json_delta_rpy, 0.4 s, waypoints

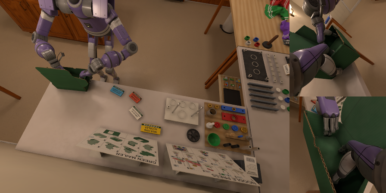R 500 -53 835, 3 1 -100, 73 69 3, 96, tips 15 -12 123, 21 106 124, 4 106 125, -13 106 121. L 492 101 848, 30 -5 -95, -8 99 -8, 21, tips 15 -32 124, 21 -69 125, 4 -68 125, -13 -67 121. Base. Camera 987 593 1826, -42 -2 -91, -16 99 5

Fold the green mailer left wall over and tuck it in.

{"right": {"position": {"x": -2.3, "y": -0.5, "z": -14.9}, "rotation": {"roll": -0.5, "pitch": 1.4, "yaw": 0.6}, "grip": 0.92, "thumb": {"thumb_x": -2.9, "thumb_y": 4.6, "thumb_z": 0.7}, "index": {"index_x": -0.1, "index_y": -0.4, "index_z": 0.4}, "middle": {"middle_x": 2.0, "middle_y": -3.0, "middle_z": 2.0}, "ring": {"ring_x": -0.3, "ring_y": -0.7, "ring_z": 0.0}}, "left": {"position": {"x": 3.6, "y": 3.7, "z": 0.2}, "rotation": {"roll": -2.4, "pitch": -0.6, "yaw": -0.6}, "grip": 0.00, "thumb": {"thumb_x": 4.9, "thumb_y": -37.0, "thumb_z": -19.6}, "index": {"index_x": -0.8, "index_y": 24.6, "index_z": -8.6}, "middle": {"middle_x": 0.8, "middle_y": 12.1, "middle_z": -3.4}, "ring": {"ring_x": 1.1, "ring_y": 6.1, "ring_z": -2.0}}, "base": {"forward": 0.1, "left": 0.1, "turn_left": 0.0}}
